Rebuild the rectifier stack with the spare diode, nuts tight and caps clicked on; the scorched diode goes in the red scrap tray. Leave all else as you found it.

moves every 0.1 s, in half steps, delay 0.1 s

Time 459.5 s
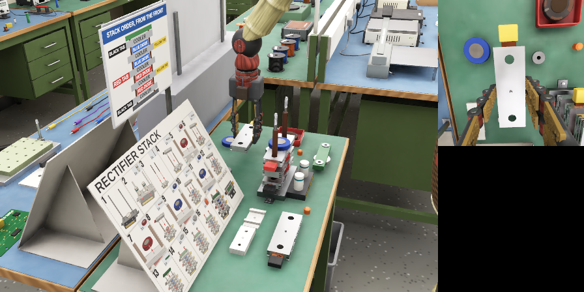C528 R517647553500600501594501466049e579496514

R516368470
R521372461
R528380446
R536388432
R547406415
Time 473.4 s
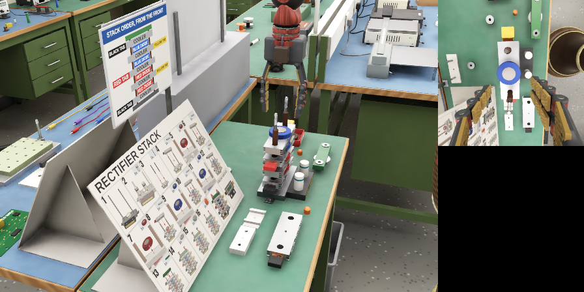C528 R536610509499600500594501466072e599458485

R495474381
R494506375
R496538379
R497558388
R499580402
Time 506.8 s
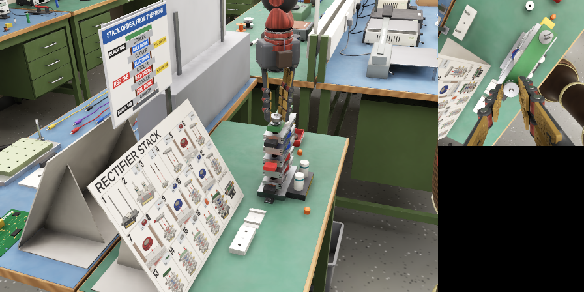C528 R531614504501600500600499507028e594462484

R504498498500612500500
R504498498500612500500
R502498497500612500500
R502498497500612500500
R502498497500614500500
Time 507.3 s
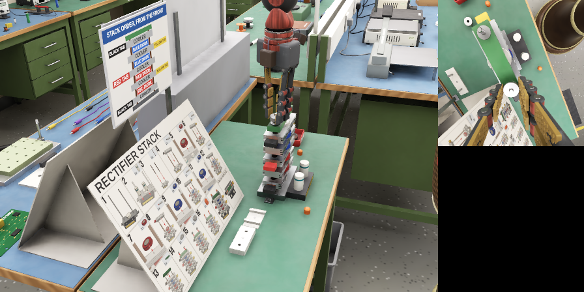C528 R531614504501600500557500418027e594462484

R502498497500614500500
R502498497500612500500
R502498497500612500500
R502498497500612500500
R502498497500612500500
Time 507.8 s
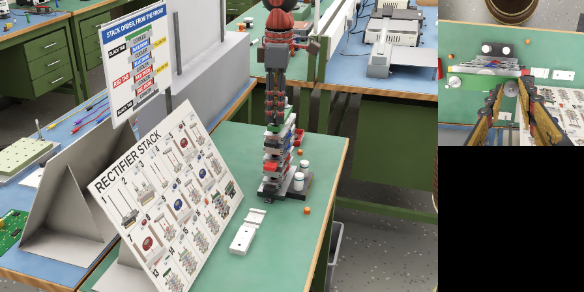C528 R532614504500600500457500410027e594462484

R502498497500612500500
R502498497500612500500
R502498497501614498500
R502498497501614498500
R502498497500612500500
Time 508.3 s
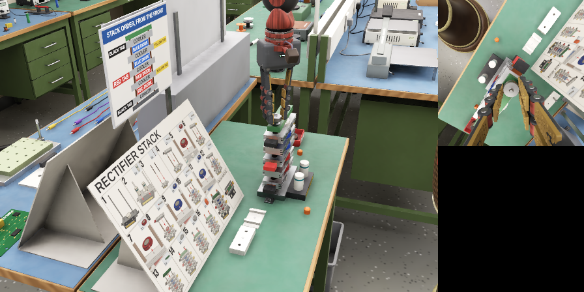C528 R532614504500600500400500492027e594462484

R501498498500612500500
R501498498500612500500
R501498498500612500500
R501498498500612500500
R501498498500612500510
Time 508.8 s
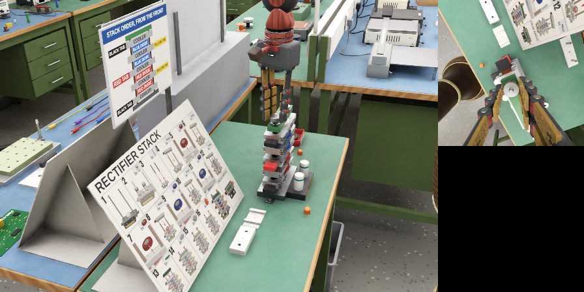C528 R532614504500600500434500575027e594462484

R501498498500612500507
R501498498500606500500
R501498498500568500500
hold
hold
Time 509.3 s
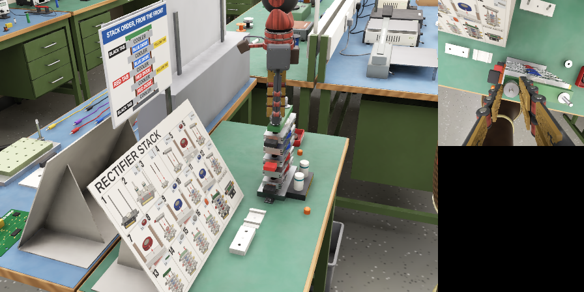C528 R531615504500600500510500600035e594462484

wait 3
R503496500
hold
R503496500
hold
R503496500
hold
R503496500
R503496500500494500500
R503496500500454500500
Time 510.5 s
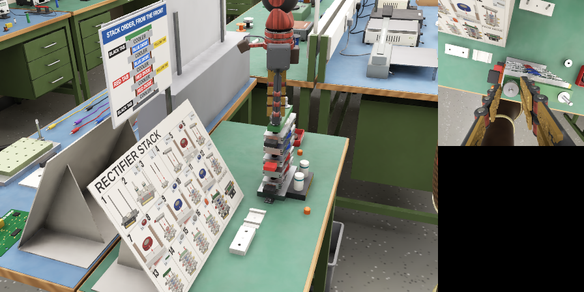C528 R532614504500600500509500600035e594462484

R503496500500412500500
R501496498500392500500
R501496498500388500500
R503498500500388500500
R503498500499388502500
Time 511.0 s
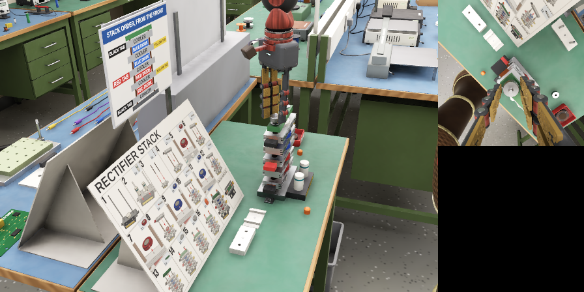C528 R532614504501600500432500573035e594462484

R504496498499388502500
R503496500500386500500
R503496500500386500500
R501498498500388500500
R501498498500388500500
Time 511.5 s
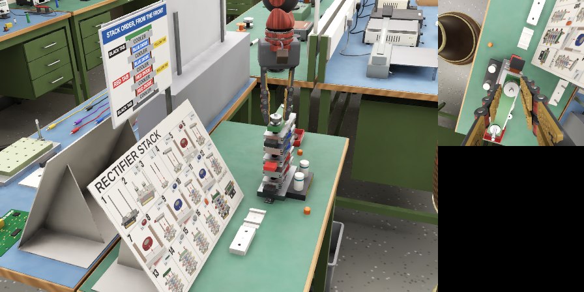C528 R532614504500600500403500477035e594462484

R503498500500388500500
R503496500500388500500
R503496500500388500500
R503496500500388500500
R501496498500388500500
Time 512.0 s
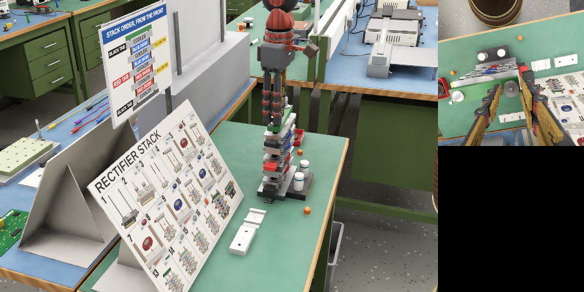C528 R532614504501600500470500405035e594462484

R501496498500388500500
R501498498500386500500
R503498500500386500500
R503496500500388500500
R503496500499388502500
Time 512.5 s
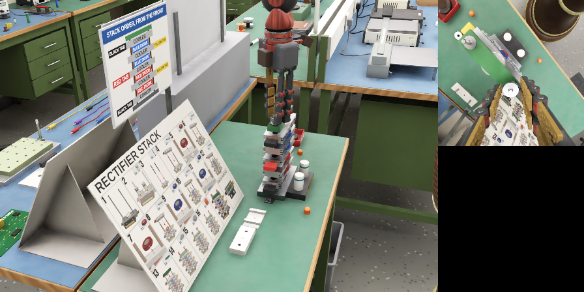C528 R532614504501600500560500420035e594462484

R503496500499388502500
R503498500500388500500
R501496498500388500500
R501496498500388500500
R501496498500388500465
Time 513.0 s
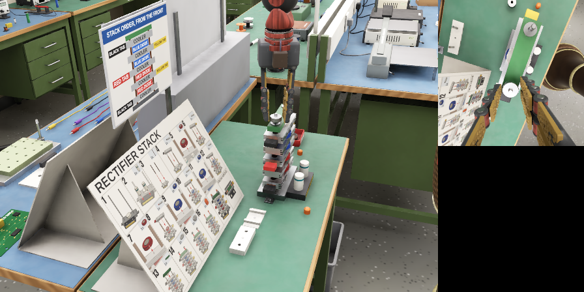C528 R532614504501600500599499511035e594462484

R503498500499388502500
R503498500499394502500
R503496500500434500500
R503496500500484500500
R501496498500542500500
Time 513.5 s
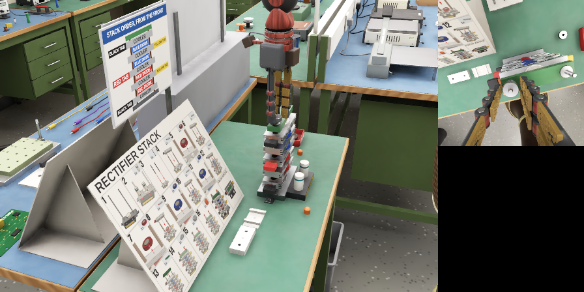C528 R532614504501600500552500585030e594462484

R503498500502588501500
R503498500502610501500
R503498500500612500500
R503498500500612500500
R503498500500612500500
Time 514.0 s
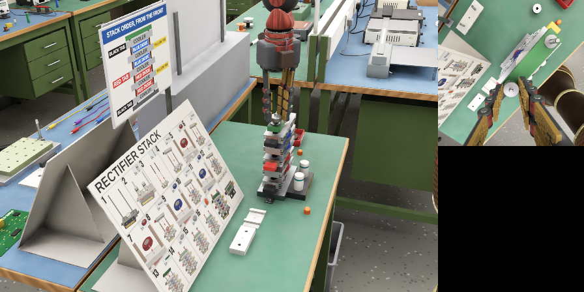C528 R531614504500600500598500518028e594462484

R503498500500612500500
R503498500500614500500
R503498500500614500500
R504498498500612500500
R504498498500612500500
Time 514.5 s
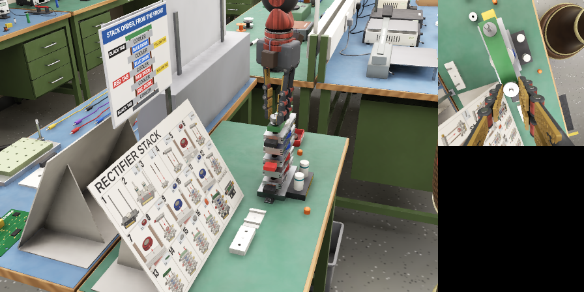C528 R531614504500600500565500424027e594462484

R504498498500612500500
R504498498500612500500
R504498498500612500500
R504498498500612500500
R504498498500614500500
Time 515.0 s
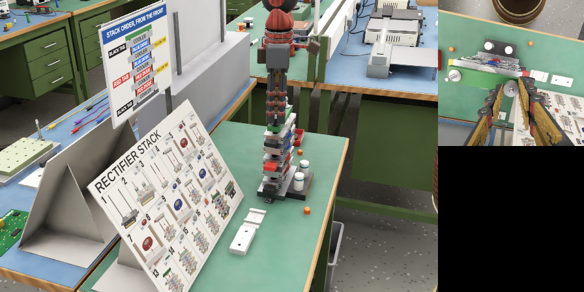C528 R532615504500600500468500405027e594462484

R504498498500614500500
R504498498500612500500
R504498498500612500500
R504498498500612500500
R503498500500612500500
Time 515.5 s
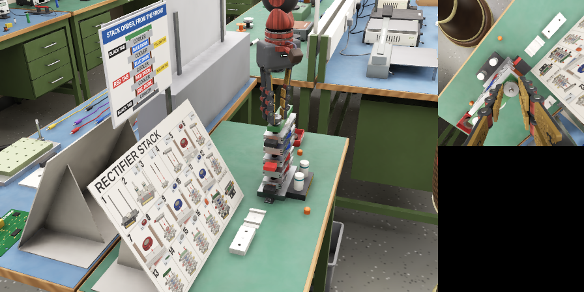C528 R532615504500600500402500480027e594462484

R501498498500612500500
R501498498500614500500
R501498498500614500500
R503498500500612500500
R503498500500612500510
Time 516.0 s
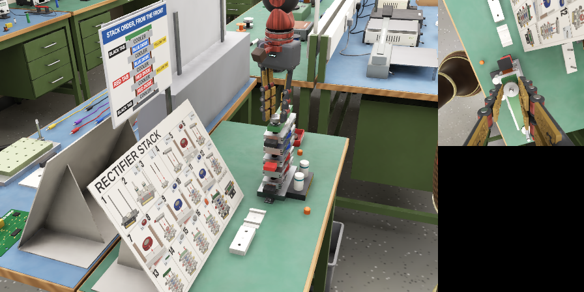C528 R532615504500600500434500575027e594462484

R503498500500612500507
R503498500500604500500
R503498500500566500500
R503498500500526500500
hold
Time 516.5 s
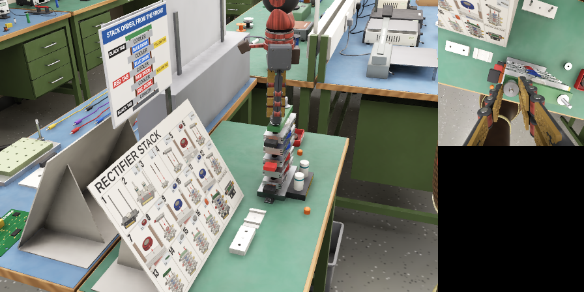C528 R532615504500600500509500600032e594462484

hold
hold
hold
R501496498500452500500
R501496498500406500500
R503496500500388500500
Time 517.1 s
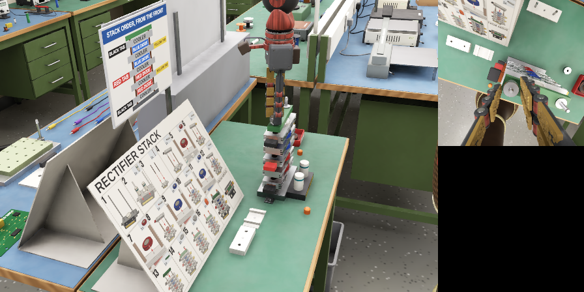C528 R532615504500600500476500597035e594462484

R503496500500388500500
R503496500500388500500
R501496498500388500500
R501496498500388500500
R501498498500388500500
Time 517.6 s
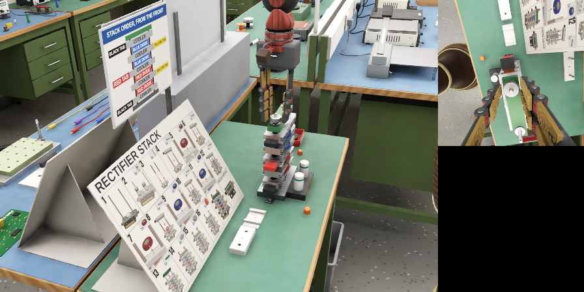C528 R532615504500600500404500528035e594462484

R503498500500388500500
R503498500500388500500
R503496500500388500500
R503496500500386500500
R501496498500386500500
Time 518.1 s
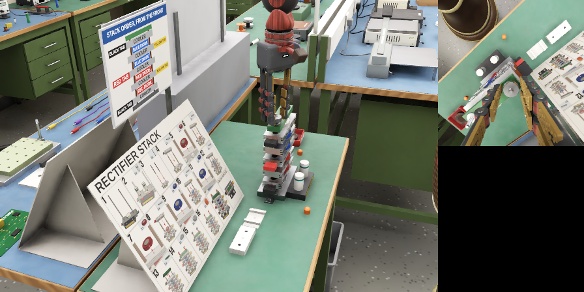C528 R532615504500600500420500440035e594462484

R501496498500388500500
R501498498500388500500
R503498500500388500500
R503496500500388500500
R503496500500388500500
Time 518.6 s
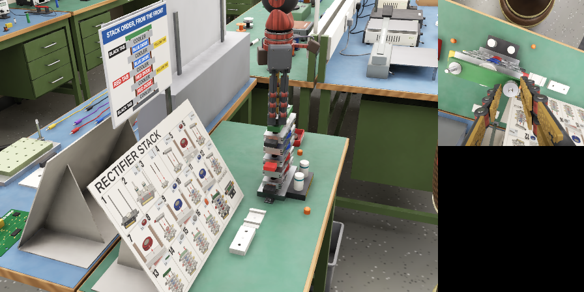C528 R532615504500600500522500403035e594462484

R503496500500388500500
R501498498500388500500
R501496498500388500500
R501496498500388500500
R503496500500386500500
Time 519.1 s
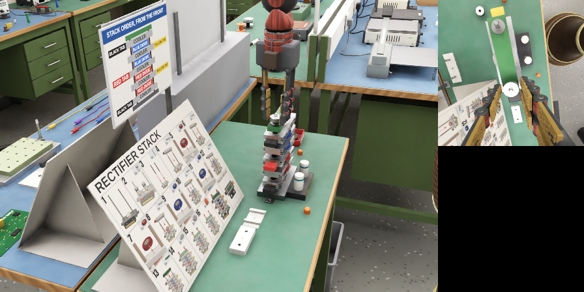C528 R531615504501600500595499470035e594462484

R503498500500386500500
R503498500499388502500
R501496498499388502465
R501496498500388500500
R501496498500396500500
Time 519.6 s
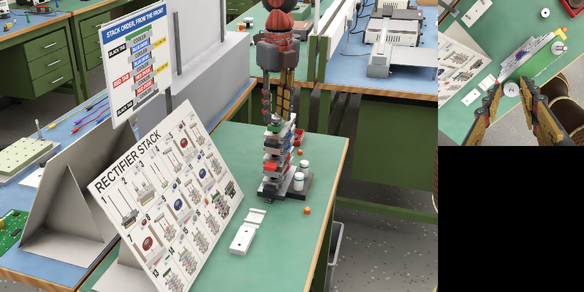C528 R531615504501600500574500567035e594462484

R503498500500434500500
R503496500500482500500
R503496500500542500500
R501496498500588500500
R501496498502610501500
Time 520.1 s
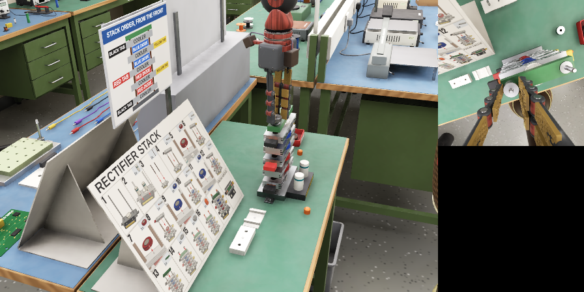C528 R531615504501600500576499565028e593462484

R501496498502614501500
R501496498500612500500
R501496498500612500500
R501496498500612500500
R501496498500612500500
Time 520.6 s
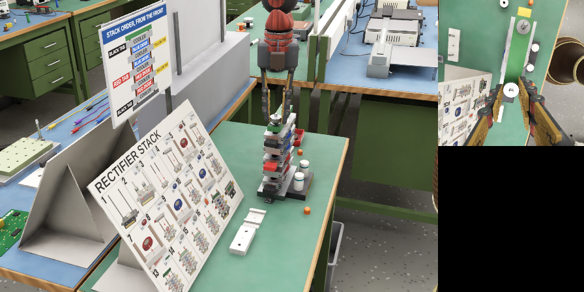C528 R531615504501600500595499468028e594462484

R501496498500614500500
R501496498500614500500
R501496498500612500500
R501496498500612500500
R501496498500612500500
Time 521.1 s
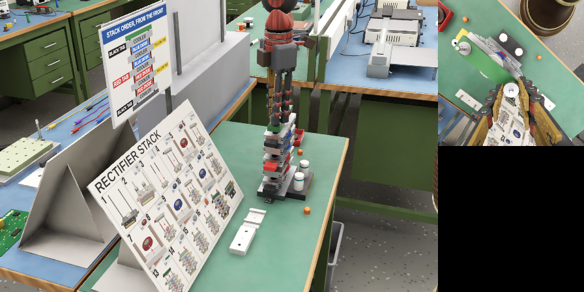C528 R532615504501600500520500402027e593462484

R501496498500612500500
R501496498502612501500
R500496497502614501500
R500496497500614500500
R501496498500612500500
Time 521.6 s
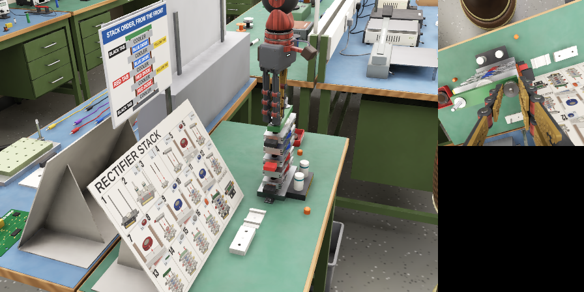C528 R532615504500600500425500434027e593462484

R501496498500612500500
R501496498500612500500
R501496498501612498500
R501496498501612498500
R501496498500612500500
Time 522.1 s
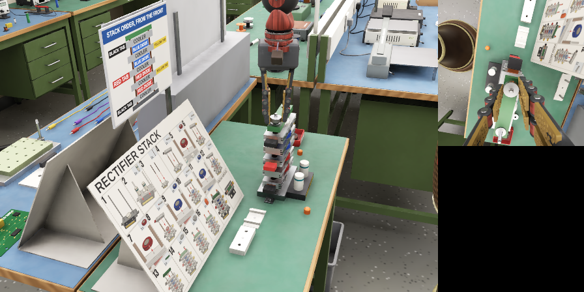C528 R532615504500600500402500521027e594462484

R501496498500614500500
R501496498500614500500
R501496498500612500510
R501496498500612500507
R501496498500604500500
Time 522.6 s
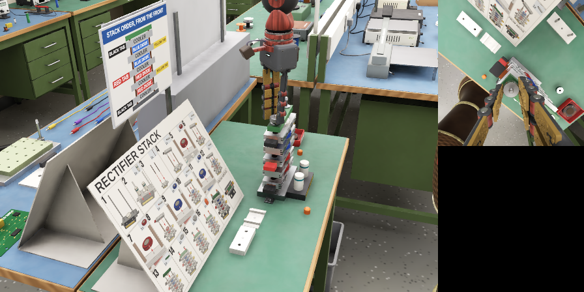C528 R531615504500600500479500598029e593462484

R501496498500566500500
R503498500500524500500
R503498500500504500500
hold
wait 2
R504496498500458500500
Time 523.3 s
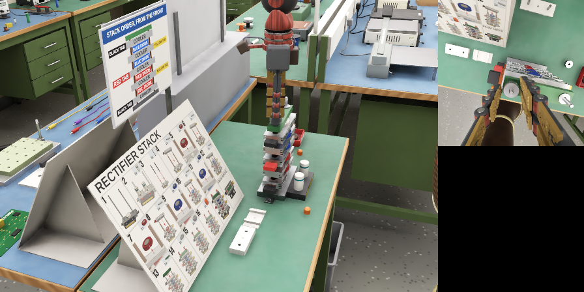C528 R531615504500600500508500600035e593462484

R504496498500418500500
R503498500500402500500
R503498500500400500500
R503496500500400500500
R501496498500400500500
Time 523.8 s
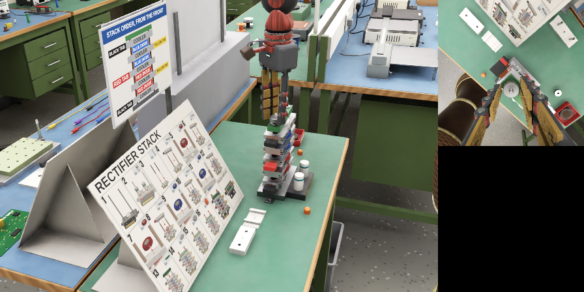C528 R531615504501600500438500578035e593462484

R501496498500400500500
R503498500499400502500
R503496500499400502500
R503496500500400500500
R503496500500400500500
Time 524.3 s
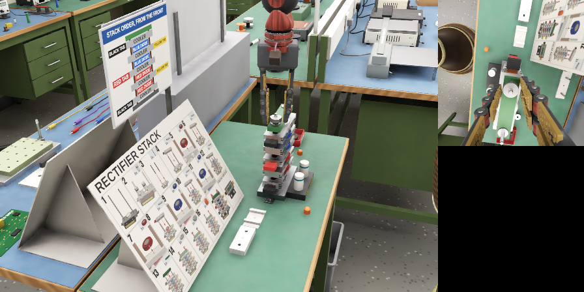C528 R531615504500600500400500497035e594462484

R501498498500400500500
R501498498500400500500
R503496500500400500465
R503496500500400500500
R503496500500408500500
